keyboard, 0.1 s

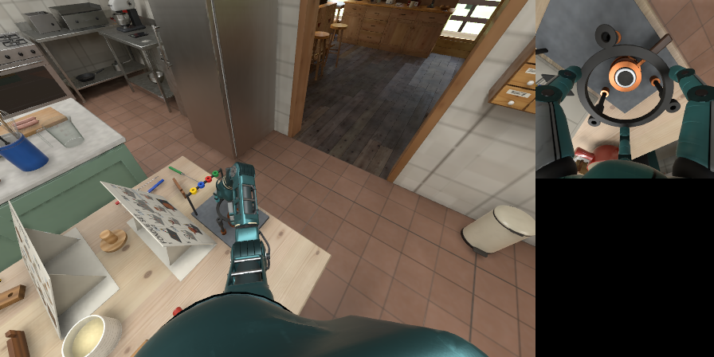R -148 704 465, 0 100 0, 93 0 -38, 136, tips 0 -75 153, 66 38 153, -67 38 152. Base. Head -26 49. Camera 1643, 0 75 66, 100 0 0

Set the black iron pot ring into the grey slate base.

> a1 f4 x15
